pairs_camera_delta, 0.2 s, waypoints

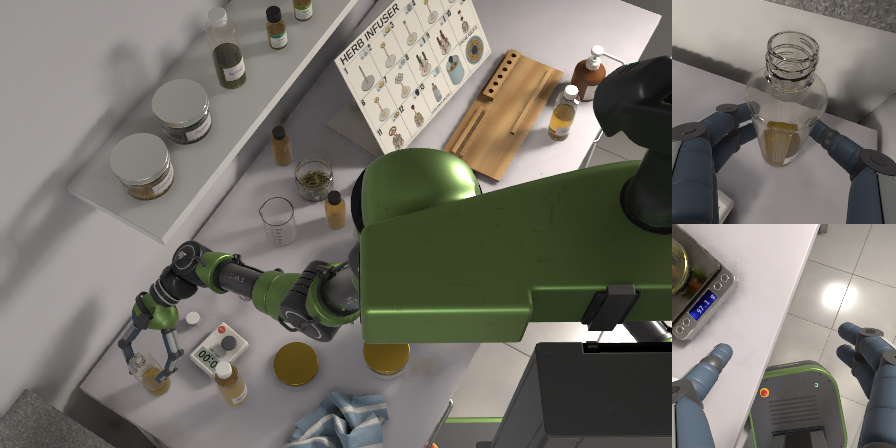R 405 88 1697, 5 5 100, 99 9 -5, 100, tips 0 -59 146, 12 58 147, -12 58 147. L -365 284 1589, -16 98 11, -97 -17 17, 42, tips 0 29 144, 12 -30 146, -12 -31 146. Base. Camera 1588, -5 -49 -87

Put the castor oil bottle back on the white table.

R: position x=+0 y=+0 z=+0 grip=-1 thumb thumb_x=+0 thumb_y=+0 thumb_z=+0 index index_x=+0 index_y=+0 index_z=+0 middle middle_x=+0 middle_y=-1 middle_z=+0 | L: position x=+0 y=+1 z=+3 rotation rx=+0.2 ry=+0.0 rz=+0.0 grip=+1 thumb thumb_x=+0 thumb_y=+1 thumb_z=+0 index index_x=+0 index_y=-1 index_z=+0 middle middle_x=+0 middle_y=-1 middle_z=+0 | base forward=+0 left=+0 turn_left=+0.0
